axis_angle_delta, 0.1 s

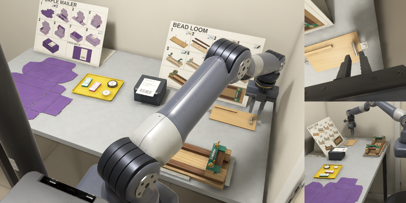R 649 -263 67, -1 1 -100, 0 -100 -1, 22. Base. Camera -279 -185 789, 72 28 -64, 38 -93 2

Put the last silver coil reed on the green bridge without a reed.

position: 0.1 -0.1 -1.4; rotation: -0.36 -0.93 -0.03 0.4
